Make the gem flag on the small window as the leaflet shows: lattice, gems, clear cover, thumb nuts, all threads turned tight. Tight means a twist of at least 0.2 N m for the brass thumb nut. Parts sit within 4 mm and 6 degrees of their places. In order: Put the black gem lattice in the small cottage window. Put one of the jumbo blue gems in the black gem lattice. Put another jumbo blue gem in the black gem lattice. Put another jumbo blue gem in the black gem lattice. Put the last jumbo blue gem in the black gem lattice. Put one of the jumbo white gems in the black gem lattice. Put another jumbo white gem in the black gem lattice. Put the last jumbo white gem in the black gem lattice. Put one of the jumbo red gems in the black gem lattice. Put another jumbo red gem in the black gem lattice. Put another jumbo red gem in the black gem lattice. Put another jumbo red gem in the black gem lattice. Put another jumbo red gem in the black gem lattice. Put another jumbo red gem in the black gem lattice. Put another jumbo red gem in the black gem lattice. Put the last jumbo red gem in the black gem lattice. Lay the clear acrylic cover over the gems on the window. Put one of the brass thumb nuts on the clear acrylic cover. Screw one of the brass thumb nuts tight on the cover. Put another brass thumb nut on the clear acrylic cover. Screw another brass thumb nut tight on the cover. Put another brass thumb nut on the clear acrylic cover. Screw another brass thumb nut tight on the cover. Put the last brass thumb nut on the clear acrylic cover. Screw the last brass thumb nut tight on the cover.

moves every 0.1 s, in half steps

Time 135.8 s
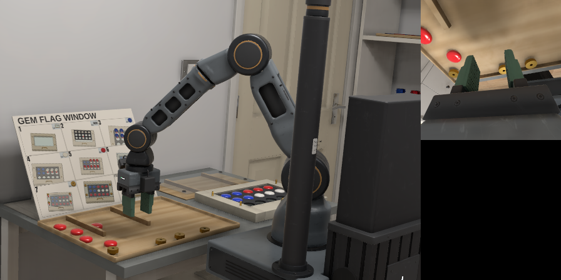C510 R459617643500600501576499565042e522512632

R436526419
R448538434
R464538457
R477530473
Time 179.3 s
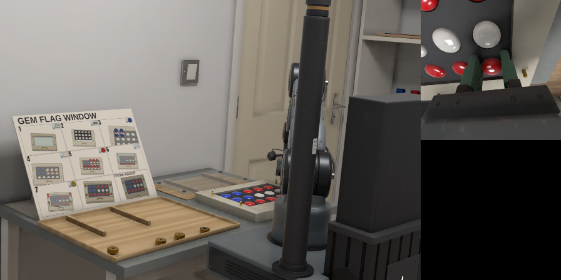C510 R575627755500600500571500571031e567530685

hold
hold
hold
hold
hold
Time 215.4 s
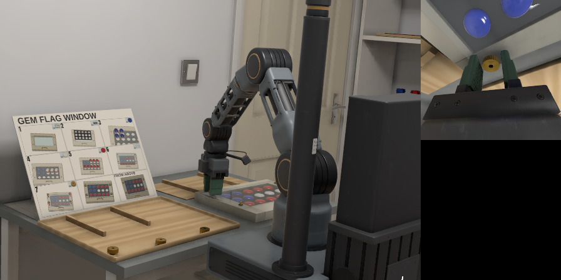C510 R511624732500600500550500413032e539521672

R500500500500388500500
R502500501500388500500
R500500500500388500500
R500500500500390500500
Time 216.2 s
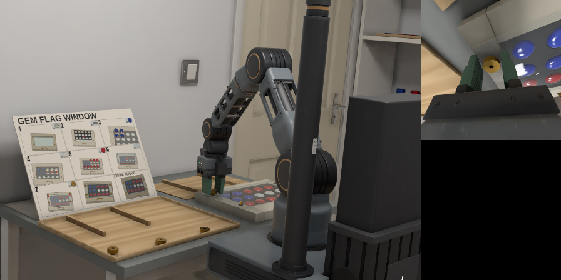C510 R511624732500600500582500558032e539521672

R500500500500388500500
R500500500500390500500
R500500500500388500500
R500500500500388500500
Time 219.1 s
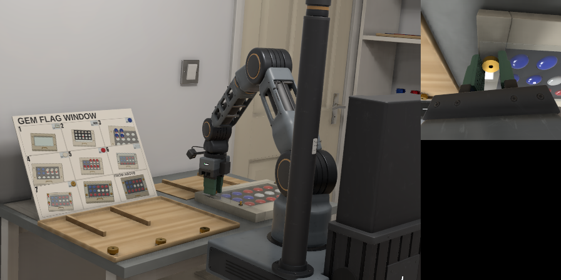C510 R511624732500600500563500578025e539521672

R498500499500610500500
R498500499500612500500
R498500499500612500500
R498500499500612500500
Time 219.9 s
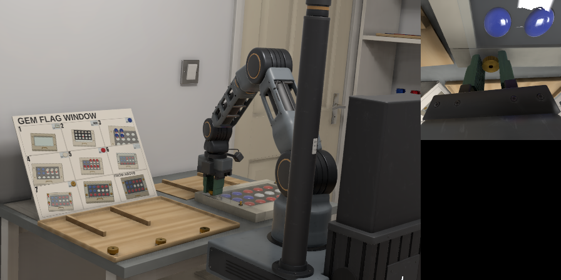C510 R512624732500600500572500431025e539521672

R498500499498612499500
R498500499498612499500
R498500499500612500500
R498500499500614500500
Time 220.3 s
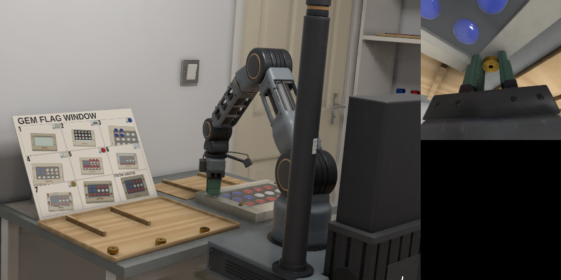C510 R512624732500600500497500400025e539521672

R498500499500612500500
R498500499500608500510
R498500499500594500507
R498500499500572500500
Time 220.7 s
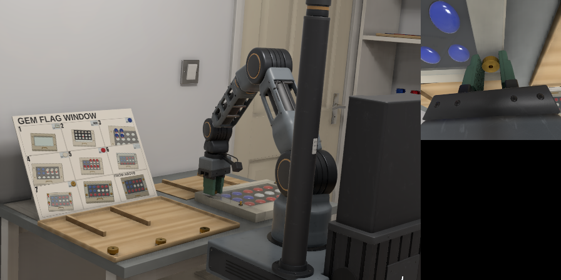C510 R511624731500600500431500428031e539521672

R498500499500540500500
R500500500500514500500
hold
hold
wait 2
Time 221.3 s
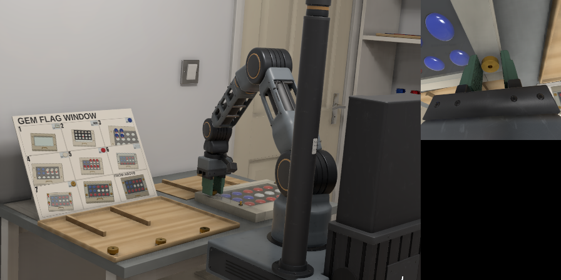C510 R511624731499600500423500437032e539521672

R500500500500472500500
R500500500500442500500
R500500500500418500500
R500500500500402500500
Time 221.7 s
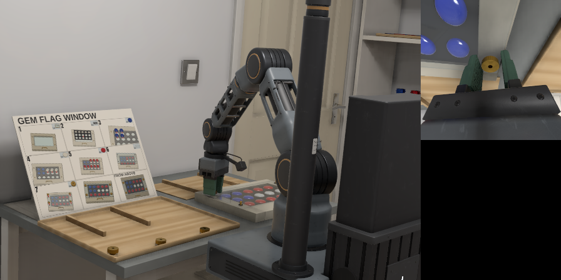C510 R511624731500600500459500409032e539521672

R500500500500392500500
R500500500500390500500
R500500500500390500500
R500500500500390500500
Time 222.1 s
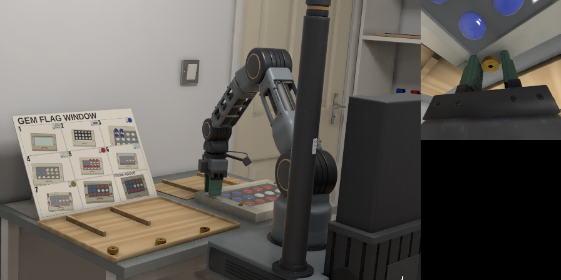C510 R511624731500600500539500408032e539521672

R500500500500392500500
R500500500500390500500
R500500500500390500500
R500500500500392500500
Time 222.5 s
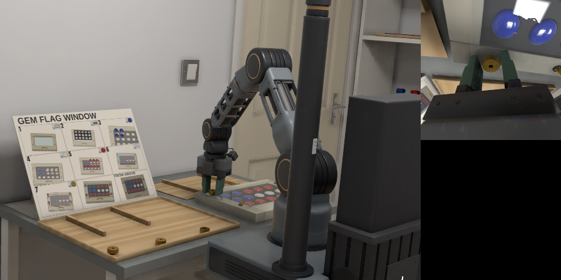C510 R511624731500600500594500465032e539521672

R500500500500392500500
R500500500500390500500
R500500500500390500500
R500500500500390500500
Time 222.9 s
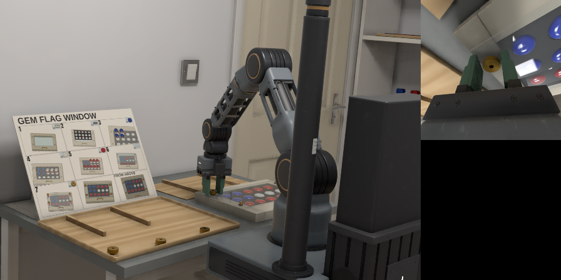C510 R511624731500600501590500544032e539521672

R500500500498390499500
R500500500498390499500
R500500500500392500500
R500500500499392502500
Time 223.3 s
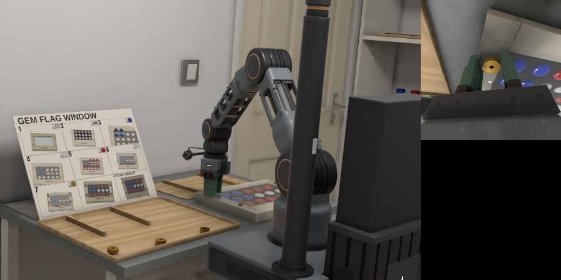C510 R511624731500600500529500596032e539521672

R500498500499390502500
R502500501500390500500
R502500501500392500500
R500500500500390500500
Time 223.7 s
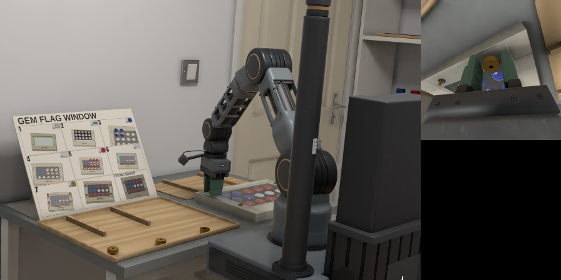C510 R511624731500600500451500587032e539521672

R500500500500390500500
R500500500500390500500
R500500500500390500500
R500500500499394502468
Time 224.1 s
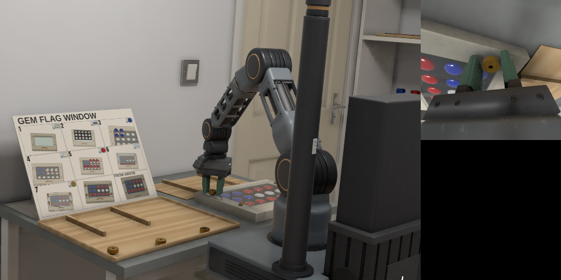C510 R511624731500600500403500524032e539521672

R500500500499408502500
R500500500500430500500
R500500500502460501500
R498500499502486501500
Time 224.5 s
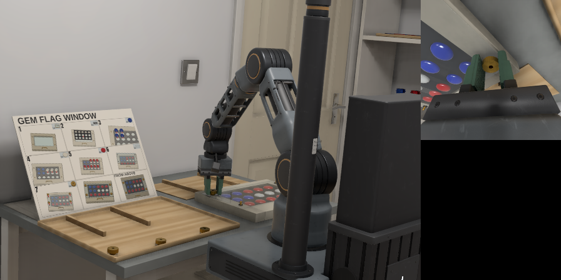C510 R511624731500600500402500481024e539521672

R500500500500498500500
hold
hold
hold
R500500500500526500500
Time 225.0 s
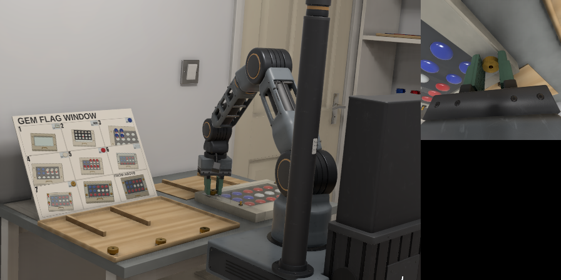C510 R511624731500600500402500483024e539521672

R498500499500554500500
R498500499500578500500
R500500500500596500500
R500500500500604500500
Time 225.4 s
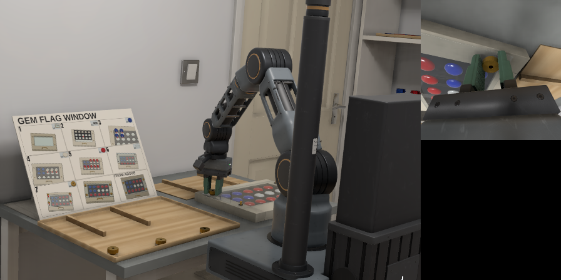C510 R511624731500600500410500543024e539521672

R500500500500604500500
R500500500500602500500
R500500500500604500500
R500500500500604500500
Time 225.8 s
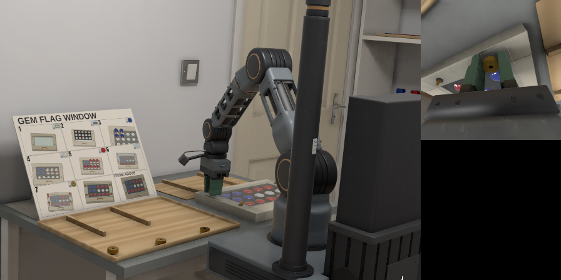C510 R511624732500600500465500594024e539521672

R500500500500602500500
R500500500498604499500
R500500500498606499500
R500500500498604499500
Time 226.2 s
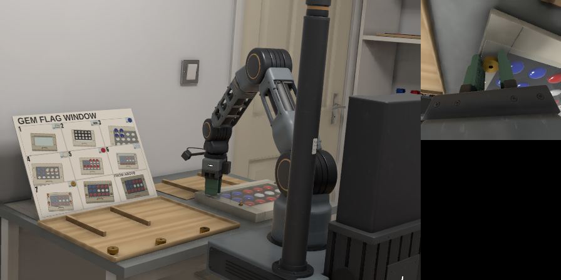C510 R511624732500600500540500592024e539521672

R500500500500604500500
R498500499500602500500
R498500499500600500500
R498500499500588500500
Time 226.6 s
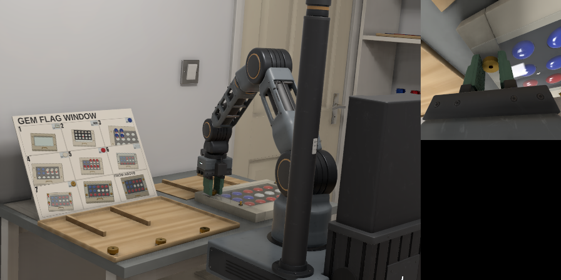C510 R511624732500600500591500540024e539521672

R498500499500572500500
R498500499500556500500
R498500499498546499500
R498500499498542499500
